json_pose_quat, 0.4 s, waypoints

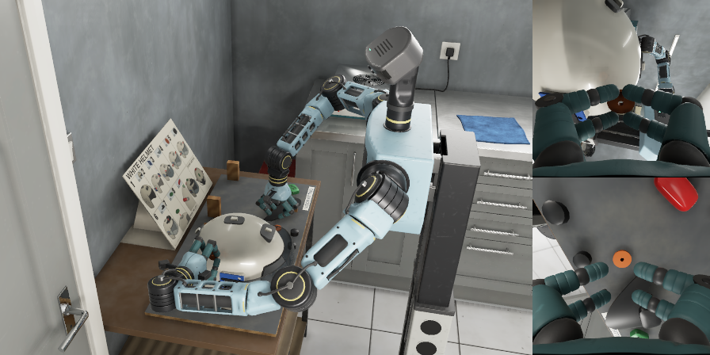R 398 -230 68, 0 0 -100, 97 -24 0, 25, tips 19 -20 109, 19 20 109, -19 20 109, -19 -20 109. L 480 206 233, -26 -95 -16, 1 -17 98, 2, tips 19 9 110, 19 -10 110, -19 -11 110, -19 10 110. Base. Camera 97 1342 1189, 18 -84 -52, -98 -22 1
{"right": {"position": [0.398, -0.230, 0.068], "rotation": [0.001, 0.787, 0.616, -0.001], "gripper": 0.025, "thumb": [0.019, -0.020, 0.109], "index": [0.019, 0.020, 0.109], "middle": [-0.019, 0.020, 0.109], "ring": [-0.019, -0.020, 0.109]}, "left": {"position": [0.480, 0.206, 0.233], "rotation": [0.638, 0.759, -0.078, -0.103], "gripper": 0.002, "thumb": [0.019, 0.009, 0.110], "index": [0.019, -0.010, 0.110], "middle": [-0.019, -0.011, 0.110], "ring": [-0.019, 0.010, 0.110]}, "base": [0.000, 0.000, 0.000]}

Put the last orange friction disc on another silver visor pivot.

{"right": {"thumb": [0.019, -0.021, 0.110]}, "left": {"position": [0.450, 0.255, 0.147], "rotation": [0.688, 0.696, 0.139, -0.152], "gripper": 0.000, "thumb": [0.019, 0.005, 0.107], "index": [0.019, -0.005, 0.107], "middle": [-0.019, -0.005, 0.107], "ring": [-0.019, 0.005, 0.107]}}
